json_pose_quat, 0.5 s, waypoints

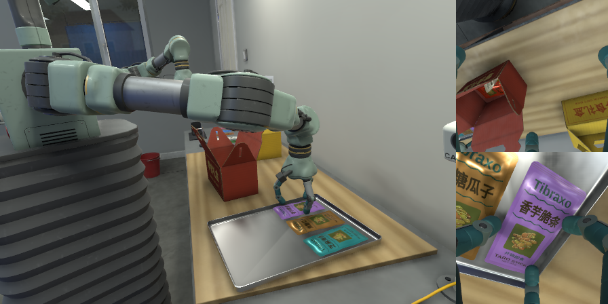R 551 -380 47, 2 5 -100, 34 94 5, 73, tips 0 -45 147, 38 22 147, -38 22 147. L 487 162 303, -3 -8 -100, 27 96 -8, 142, tips 0 82 147, 71 -41 147, -71 -41 147. Base. Camera 38 -814 426, 52 80 -31, 82 -56 -9
{"right": {"position": [0.551, -0.380, 0.047], "rotation": [0.006, 0.174, 0.984, 0.026], "gripper": 0.073, "thumb": [0.000, -0.045, 0.147], "index": [0.038, 0.022, 0.147], "middle": [-0.038, 0.022, 0.147]}, "left": {"position": [0.487, 0.162, 0.303], "rotation": [0.007, -0.138, -0.990, 0.042], "gripper": 0.142, "thumb": [0.000, 0.082, 0.147], "index": [0.071, -0.041, 0.147], "middle": [-0.071, -0.041, 0.147]}, "base": [0.000, 0.000, 0.000]}

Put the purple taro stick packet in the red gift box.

{"right": {"position": [0.551, -0.379, 0.033], "rotation": [0.007, 0.175, 0.984, 0.028], "index": [0.039, 0.022, 0.147], "middle": [-0.039, 0.022, 0.147]}, "left": {"position": [0.488, 0.162, 0.303], "rotation": [0.007, -0.142, -0.989, 0.042]}}
